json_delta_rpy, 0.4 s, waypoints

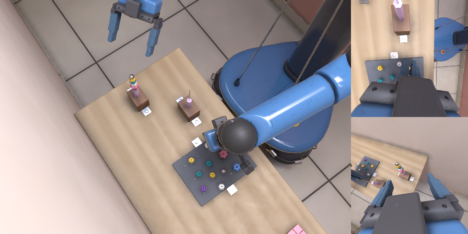R 588 -248 193, 62 30 -72, 43 -90 0, 94. L 553 49 54, -10 -28 -96, -94 34 0, 9. Base. Camera 795 181 1002, -19 -25 -95, -76 66 -2

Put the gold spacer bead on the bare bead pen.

{"right": {"position": {"x": -0.3, "y": -0.1, "z": 0.5}}, "left": {"position": {"x": 2.4, "y": -28.0, "z": 46.5}, "rotation": {"roll": -0.3, "pitch": 0.0, "yaw": 27.7}, "grip": 0.00}, "base": {"forward": -0.1, "left": 0.0, "turn_left": 0.0}}
